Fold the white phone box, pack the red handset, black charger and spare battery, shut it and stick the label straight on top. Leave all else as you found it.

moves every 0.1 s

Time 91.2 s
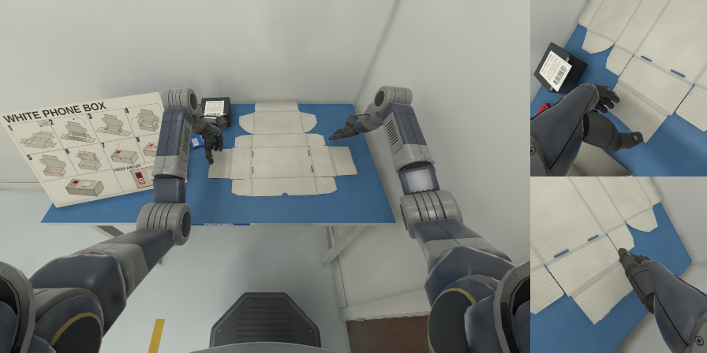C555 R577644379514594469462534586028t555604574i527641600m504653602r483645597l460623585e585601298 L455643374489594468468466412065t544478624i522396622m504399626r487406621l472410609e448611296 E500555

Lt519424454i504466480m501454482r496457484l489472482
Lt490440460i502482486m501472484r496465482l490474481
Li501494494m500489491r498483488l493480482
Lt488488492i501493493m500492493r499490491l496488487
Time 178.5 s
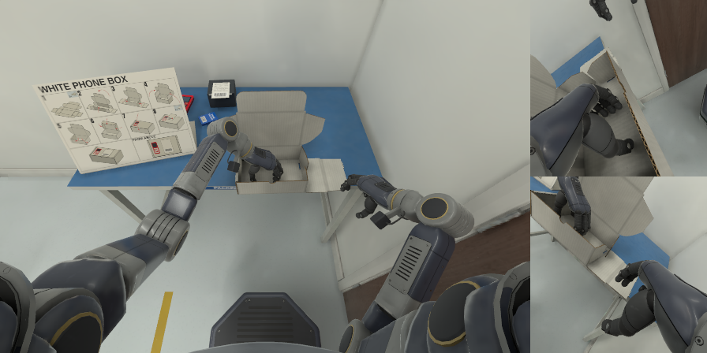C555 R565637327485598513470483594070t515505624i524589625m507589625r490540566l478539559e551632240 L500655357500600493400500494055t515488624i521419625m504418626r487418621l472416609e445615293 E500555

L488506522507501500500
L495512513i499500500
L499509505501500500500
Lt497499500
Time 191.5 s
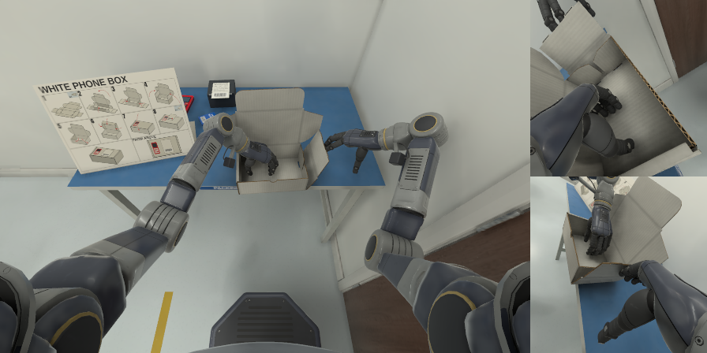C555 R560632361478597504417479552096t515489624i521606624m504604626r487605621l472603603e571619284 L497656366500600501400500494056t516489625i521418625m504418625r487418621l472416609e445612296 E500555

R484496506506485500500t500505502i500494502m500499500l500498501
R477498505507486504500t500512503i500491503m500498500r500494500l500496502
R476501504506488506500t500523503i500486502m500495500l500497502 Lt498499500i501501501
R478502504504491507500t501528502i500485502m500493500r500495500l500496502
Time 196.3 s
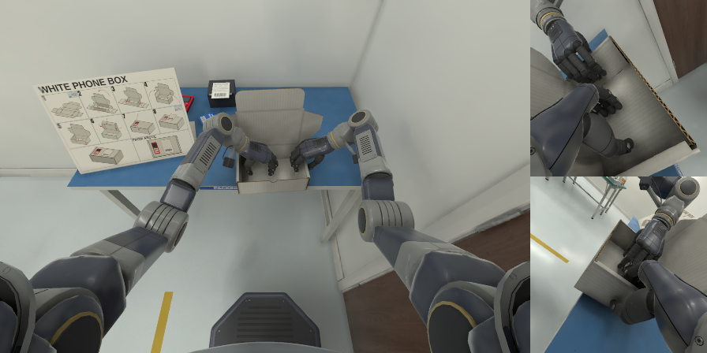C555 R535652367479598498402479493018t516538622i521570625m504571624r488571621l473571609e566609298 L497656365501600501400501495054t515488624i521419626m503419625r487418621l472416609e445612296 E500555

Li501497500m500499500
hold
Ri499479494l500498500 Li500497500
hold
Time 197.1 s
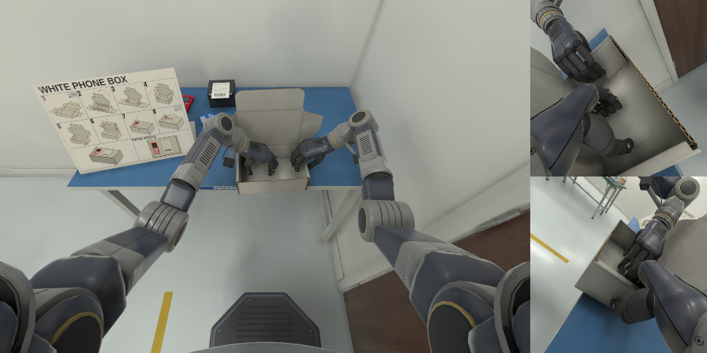C555 R535652367479598498402479493014t516539622i520568625m504569623r488570621l473569609e566609298 L497656366500600501400500495055t515488624i521418625m504418625r487418621l472416609e445612296 E500555

hold
Lm500499501
Li500496500
hold
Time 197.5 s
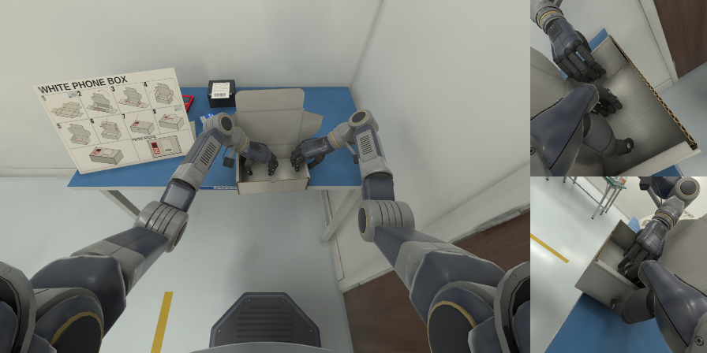C555 R535652367479598498402479493014t516540622i520568625m504569623r488570621l473569609e566609298 L497656366500600501400500495055t515488624i521418625m504418625r487418621l472416609e445612296 E500555

hold
hold
Rt502529484i500482494m501497499r500498500 Lt501501500i499499500
Rt502531484i500480494m501495499l500498500
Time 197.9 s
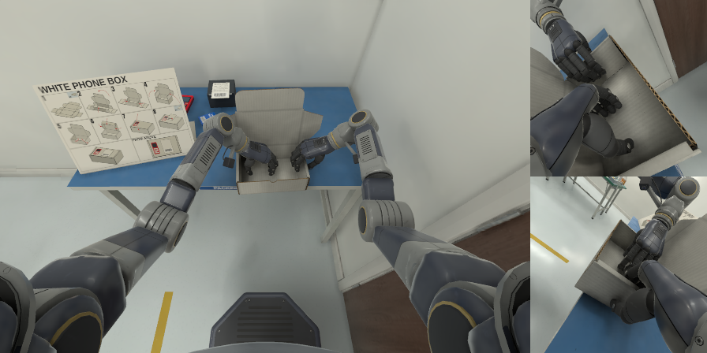C555 R535652367479598498402479493014t516540622i520568625m504569623r488569621l473569609e566609298 L497656366500600501400500495056t515488624i521417625m504418625r487418621l472416609e445612296 E500555

Lm499499501
hold
Rr500497500l500498500 Li500500501
Li500501500
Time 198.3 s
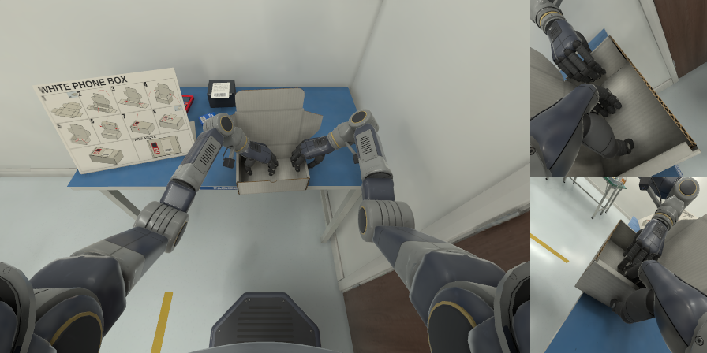C555 R535652367479598498402479493012t516540623i520566625m505568623r488568621l473568609e566609298 L497656366500600501400500495056t515489624i520417625m504419625r487418621l472416609e445612296 E500555

hold
Rr500497499
hold
Lm500497500
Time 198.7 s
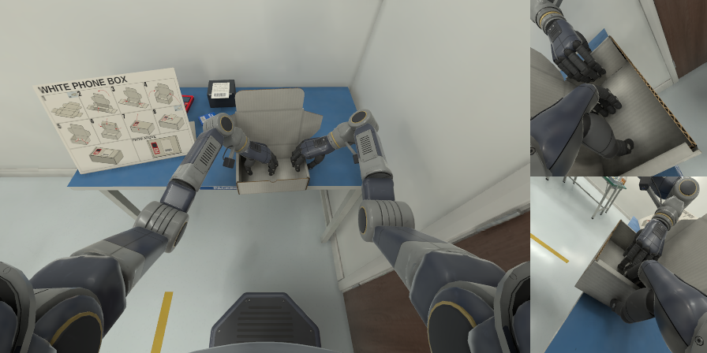C555 R535652367479598498402479493012t516540623i520566625m505567623r487567621l473568609e566609298 L497656365500600501400501495056t515489624i520417625m504419625r487418621l472416609e445612296 E500555

Li501501500
Lt502500501m500497501
Li501502501
hold
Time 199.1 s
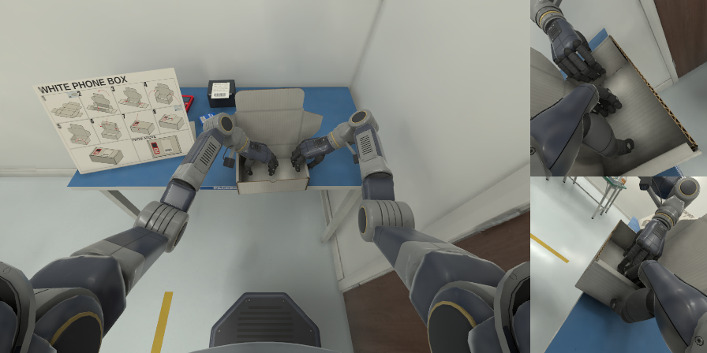C555 R535652367479598498402479493011t516540623i520565625m505567623r487567621l473568609e566609298 L497656366500600501400500494056t515489625i521417626m504418625r487418621l472416609e445612296 E500555

Lt501500500i500503500
Lt501499500i500501500m500499500
R497498500500500502500 Lt500494500i500503500m500502500
R498497500500500505500 Lt500489499i500505500m500503500
R499497500500500507500i500484494 Lt500490499
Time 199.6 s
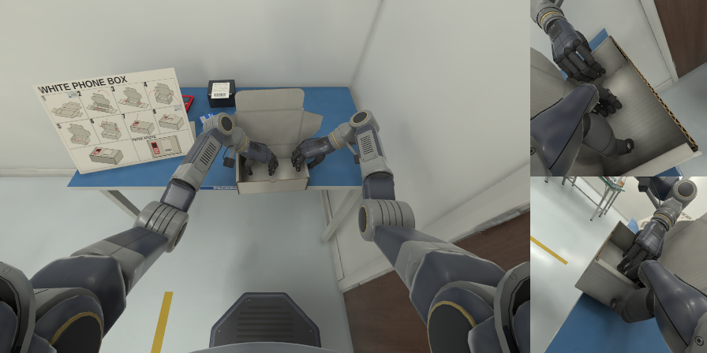C555 R535652367476597498403476493010t516541623i520564625m505566623r487567620l473567609e566609299 L497656366500600501400500494056t515489625i521417626m504418625r487418621l472416609e445612296 E500555

R498496500500500508500t502532483i500482494m500496500l501497499
R498495500500500508500i500483494r500498500 Lt500495500m500501500
R498493500500500507500t502529484i500485495m500496499r500498500 Lt500499500i500502500
R498493500500500505500t502530484r500498500 Lt500501500m500499500
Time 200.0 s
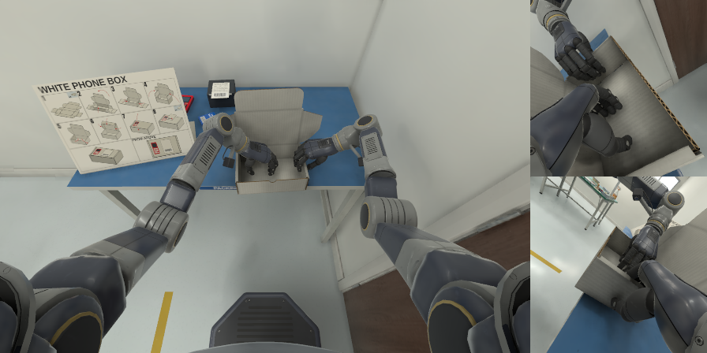C555 R535652367467594497406467493005t515543622i521561624m505563623r487565620l473568609e567608299 L497656365501600501400501494048t515483624i521419625m504420625r487418621l472416609e445612295 E500555

Rr500497500l500498500 Lt500502500i500501500
R498494501501501503500
Lt500503500
Rr501497499 Lm500499500
R498497501 Lt500504500
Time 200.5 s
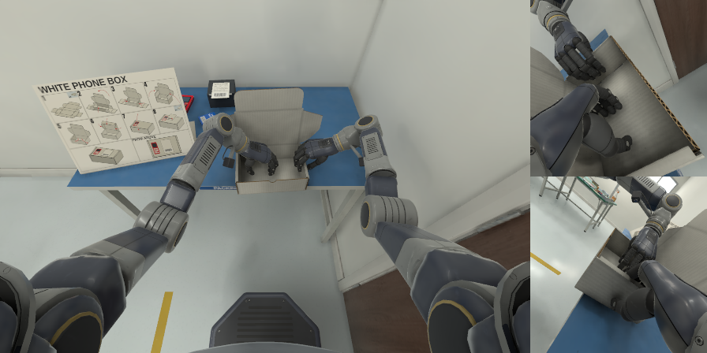C555 R535652367466594497406466492005t515542623i521561624m505563623r487563621l473568609e567607300 L497656365501600501400501494049t515483624i521419625m504420625r487418621l472416609e445612295 E500555

R498500501
R498502500
R498505500500501502500
R497504500500501497500t501524489i500490497m500499500r500498500 Li500500501
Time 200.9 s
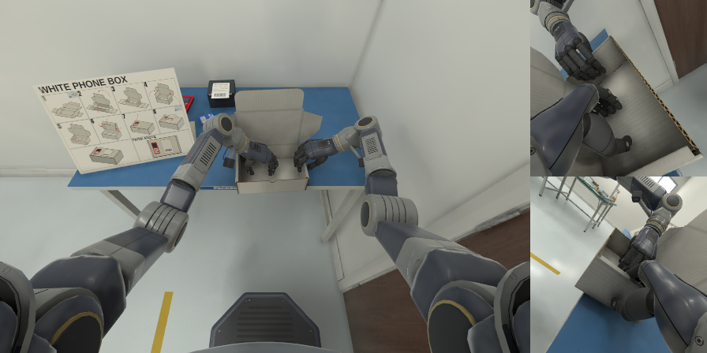C555 R536653367466594497407465492005t516543623i521562624m505563623r488563621l473568609e567607301 L497656366501600501400501494049t514483623i521419625m504419625r487418621l472416609e445612296 E500555

R496502499501501491500t500518492i500492498m499500500r500499500l500498500 Lt501504501
R495501498501501487500t500508497i500496499m500499500r500499500l500499500
R494499498500501486500t500499500i500499499r500499500l500501500 Li500499500
R494493497500500487500t500498500i500501499m501501499r500501500l500503500
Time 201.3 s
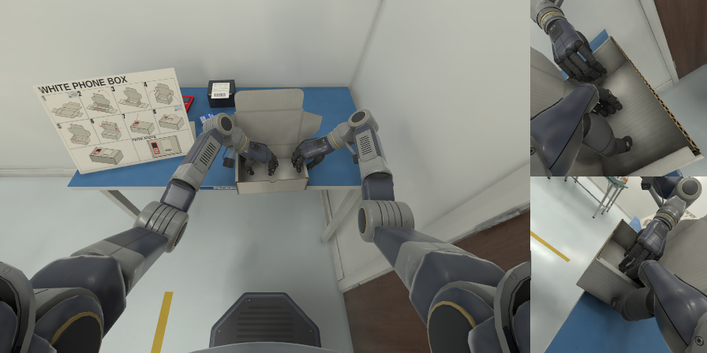C555 R535652367483599499402483492006t515542623i521562625m504564623r488564621l473567609e565609298 L497656366501600501400501494050t515484624i521419626m504419625r487418621l472416609e445612296 E500555

R496486497501500488500t500498500i500502500m500503500r500503500l500504500e501501499
R497475497501501491500t500498499i500504500m500505500r500505500l500505500
R498465497500501494500t500498499m500503500r500503500l500503500
R503467498500501496500i500499500m500499500r500499500l500499500
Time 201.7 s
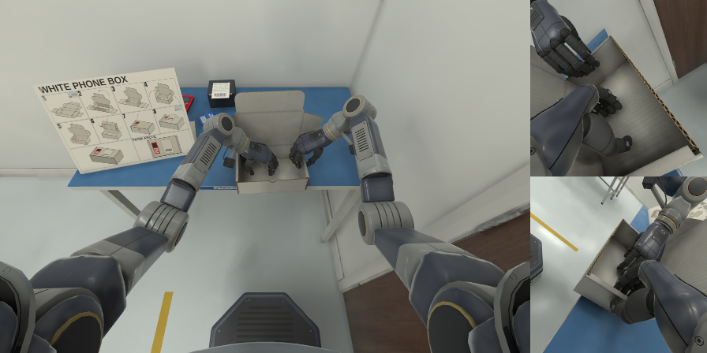C555 R535644366496600500400496493013t515538623i521565624m505567623r488567621l473572609e566609298 L497656365500600501400500495050t515484624i521419625m504419625r487418621l472416609e445612296 E500555

R510476499500502497500m500496500l500497500
R512490500500502498500t500493501i500499501m500497501r500499500
R509502500t500491502i500502501m500500502r500501500l499499500 L498508497t501501500i500503500m500503500r500503500l500503500
R504510500m499502502 L497499497499499501500t501497500i500505500m500504500
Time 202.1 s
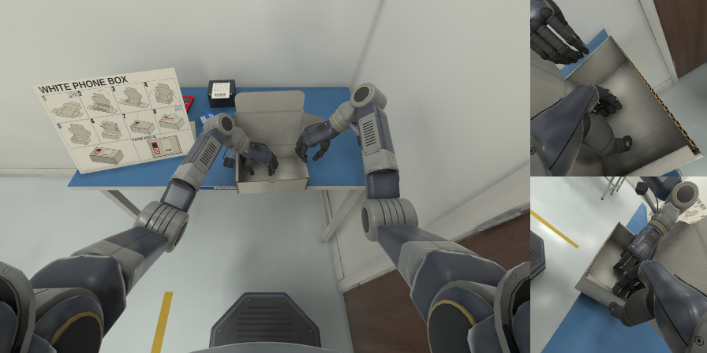C555 R539636366500600501400500495016t515534623i521564625m505564623r488566621l473570609e567608299 L497656366500600501400500495050t515483624i521419625m504419625r487418621l472416609e445612296 E500555

R501513500t500495501i500502500 L495485497499498500500t501491500i500508500m500505500r500506500l500506500
R499513499 L495472498500497500500t502479496i500513498m500507499
R500519498i500505501m500503501 L495467499500497500500t502470492i500517497m500510498r500507500l500506500
R501520499499501499500t500499500 L496468500500497500500t499503501i500502501m500503501r500504500
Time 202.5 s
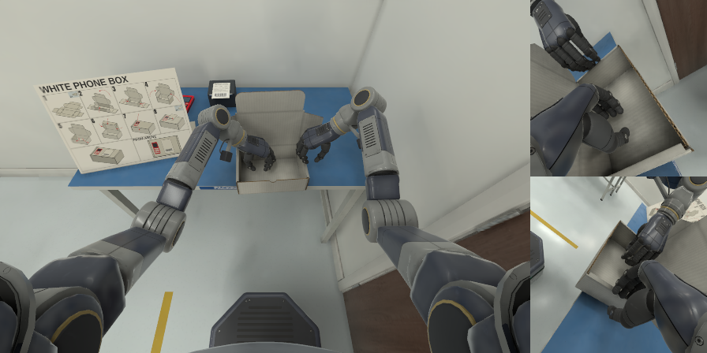C555 R540639367499600501400499495019t515527624i521561623m504562623r488567621l472570609e568609299 L495646365500600500400500491020t517465621i521432624m504428624r487424621l472423609e444612297 E500555

Ri500509503m500507503 L495470501500497500500t499504502i500500501m500501501r500505500l500505500
Ri500511504m500507505r499502501 L490475499t498516505i500495502m500500502r500503500
Ri500512504m499508505 L484482498499498500500t500506501i501500500m500501500r500501500
Ri500513503m499508505 L476489496t500504501m500502500r500502500l500502500
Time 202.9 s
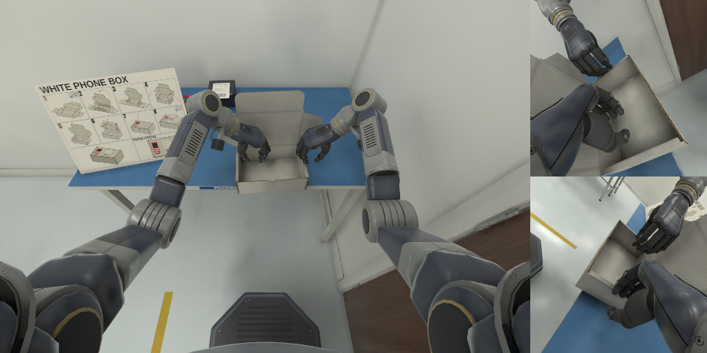C555 R540639367497600501400497495021t515527624i521561624m505564622r487567621l472570609e568609299 L491635365500600501401500487028t515474624i521431625m504430626r487429621l472427609e441611298 E500555

Ri500514503m499509506 L470496494t500500501i500502500m500502500l500502500
Ri500515503m499509506 L467500494500501500500t500497500m500501500r500503500l500503500e483504492
Ri500516503m499510506 L466501493t500499500i499500500m500501500r500500501l500501500
Ri500517502m499510506 L476501496i500501500m500501500r500502500l500501500
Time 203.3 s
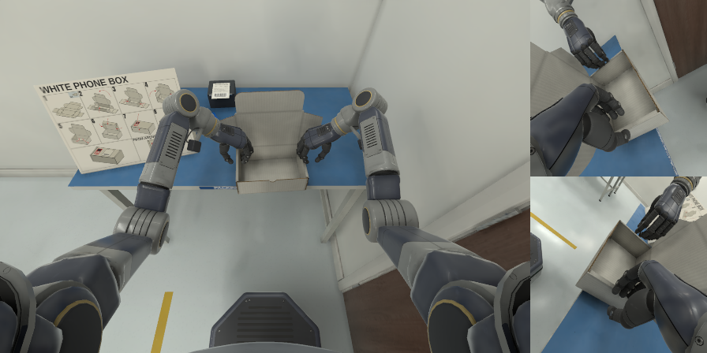C555 R540639367497600502400497495022t515527624i521562625m504564623r487568622l472570609e568609299 L479634362500600501401500487026t515473625i521433625m504431625r487431621l472430609e435613294 E500555

Ri500517502m499511506 L491500499499501500500r500501500
Ri500518502r500499500 Lm500501500
Ri500519502m499512506 L500501501
Ri500519502m499512506 Li500499500
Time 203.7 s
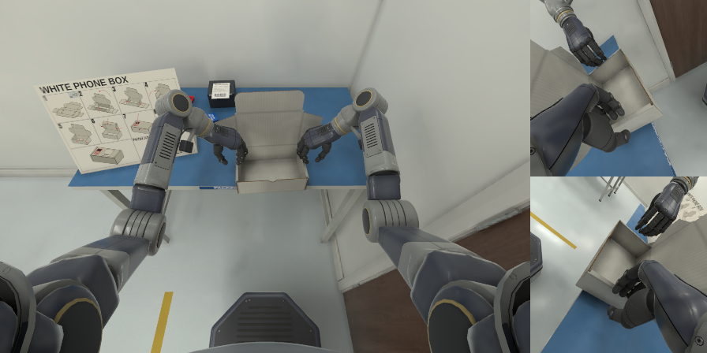C555 R540639367497600502400497495023t515527624i521563625m504565624r487568622l472570609e568609299 L475634361500600500401500488026t515473624i521433625m504432625r487432622l472430609e434613294 E500555

R497513498i500519502m498512507 L499502502
R496505498i500519502 L499504502
R496498498i500518502 L499505501
R495491499m499511504 L499505499
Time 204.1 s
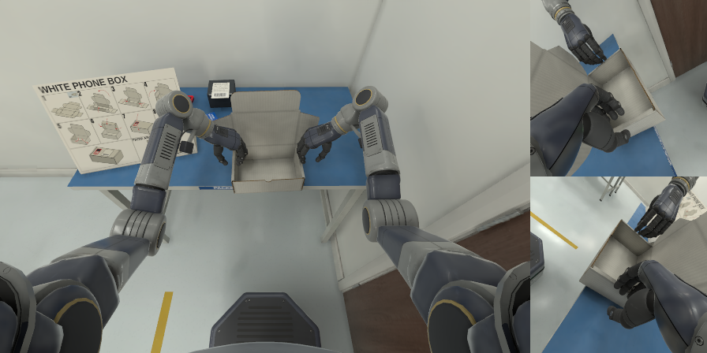C555 R540638366498600500400498495035t515527624i521579627m503575630r487567622l472570609e567609298 L474635360500600500401500488026t515473624i521432625m504432625r487432622l472430609e434613292 E500555

R498486498i501500500m501497498 L499505498
R500490497i501492500m501493496 L500507497
R501496498i500486499m501492496 L501509497
Ri500488499m500495497 L501511499
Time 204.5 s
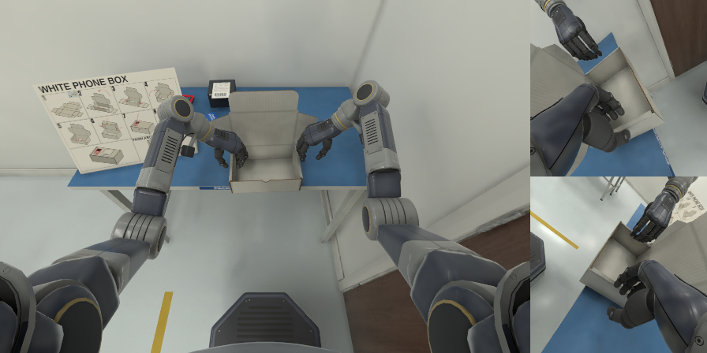C555 R540634365500600500400500495033t515527624i521578627m504571628r487567622l472570609e568608299 L475638360500600500401500488026t515473624i521432625m504432625r487432622l472430609e434614291 E500555

Rr500501500 L500512500
L499511499
L499507498
L500503499
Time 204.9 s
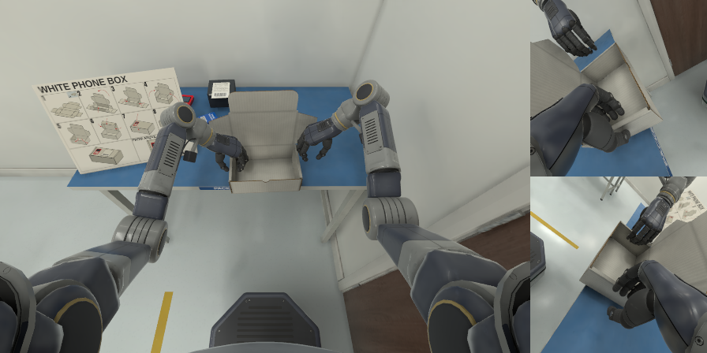C555 R540634365500600500400500495026t515527624i521568626m504568625r487568622l472570609e568608299 L474643360500600500401500488026t515473624i521432625m504432625r487432622l472430609e435615289 E500555

R500499498
hold
hold
hold
R499500499 L499486499
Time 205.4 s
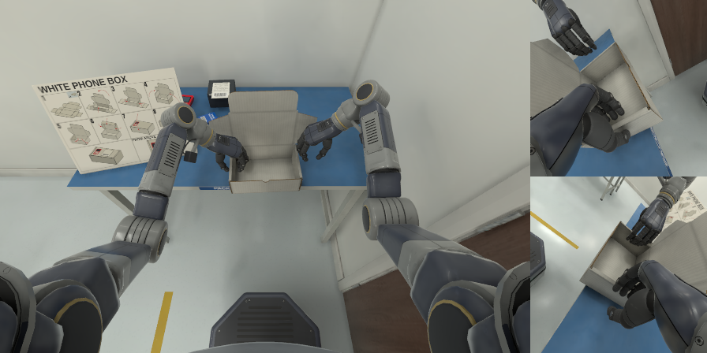C555 R540634365500600500400500495026t515527624i521568626m504568625r487568622l472570609e568608299 L475643360500600500401500488026t515473624i521432625m504432625r487432622l472430609e435615289 E500555

R497500499 L498475499
R490499497500501500500 L490479500500501500500
R484499496500502500500 L484489501500502500500
R486500497 L485500501
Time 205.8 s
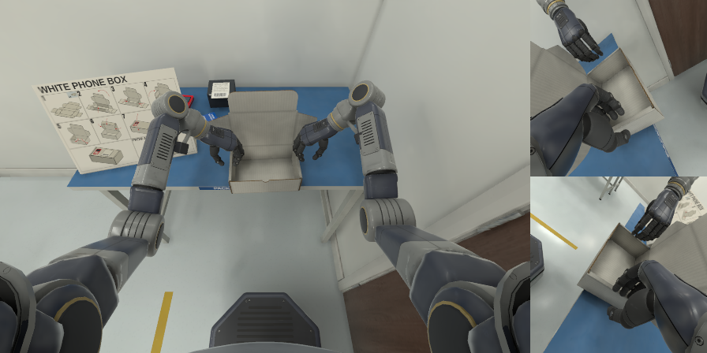C555 R536634365500600500400500497026t515527624i521568626m504568625r487568622l472570609e566609298 L471635360500600500401500490026t515473624i521432625m504432625r487432622l472430609e433613292 E500555

R492500498500501500500 L491507500500501500500
L497511499
L500513499
R500500499 L500516499
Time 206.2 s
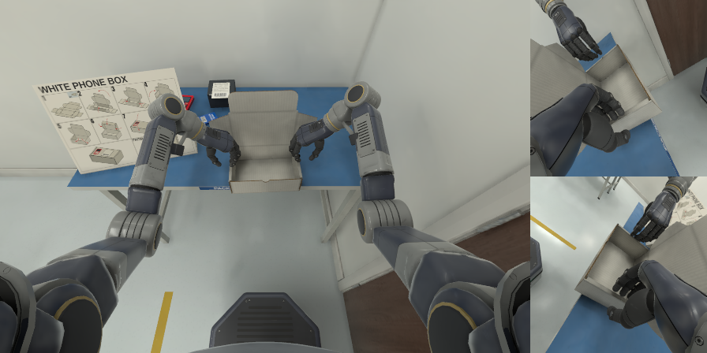C555 R534634365500600500400500498026t515527624i521568626m504568625r487568622l472570609e565609298 L469638361501600501400501491024t515473624i521434625m504434624r487432622l472430609e432613292 E500555

L499521499i500499501
L498521499m500496503
Li500496502
Li500495502m499493504
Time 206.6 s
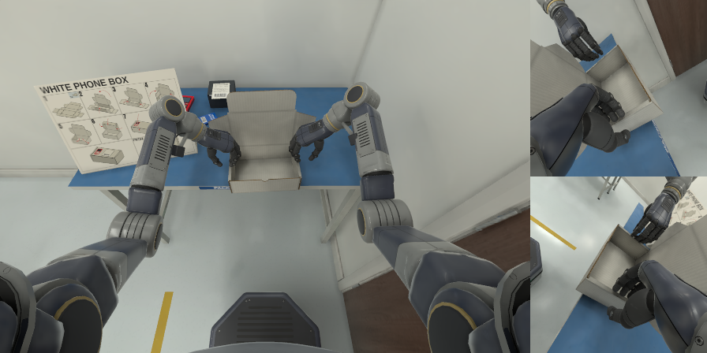C555 R534635366500600500400500498026t515527624i521568626m504568625r487568622l472570609e565609300 L469639363503600502400503491021t515473624i521437624m504437622r487432622l472430609e432613293 E500555

Li500494503m499492505
Li500493503m499491505
Li500492503m499490506
R499500502 Li500492503m499489506
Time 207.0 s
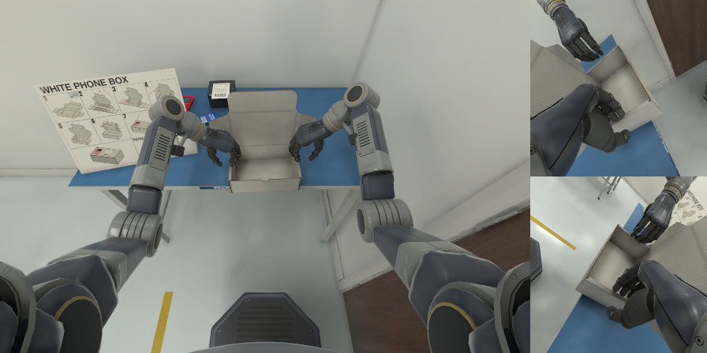C555 R534634366500600500400500498026t515527624i521568626m504568625r487568622l472570609e565609300 L469638363503600502400503491022t515473624i521436624m504437623r487432622l472430609e432613293 E500555

R499500503 Li500491503m499488506
Lm499488506
R499501502 Li500491502m499487506
Li500491502
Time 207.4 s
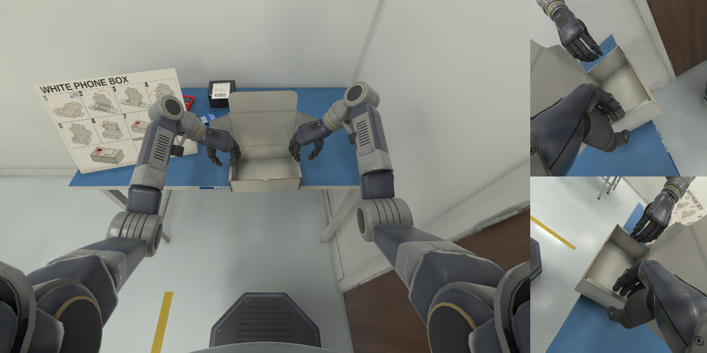C555 R534634366500600500400500498026t515527624i521568626m504568625r487568622l472570609e565609300 L469638363503600502400503491024t515473624i521434625m504435624r487432622l472430609e432613293 E500555

Li500490502m499487506
L498517498m499486506
R499503501 L498509498
R499505501 L499501499m499487506
R500505500 L500494499i501498500
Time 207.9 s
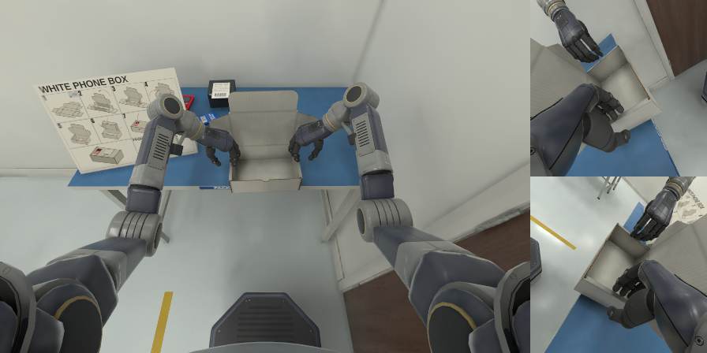C555 R534635366500600500400500498026t515527624i521568626m504568625r487568622l472570609e565609299 L468637362502600501400502491030t515473624i521425627m504431626r487432622l472430609e432613292 E500555

R500504499 L501491498i500506498m499489504
R501506498 L501491497i500507498m500502499
R500509497 L500494498m501509496
R500511498 Lm501510496
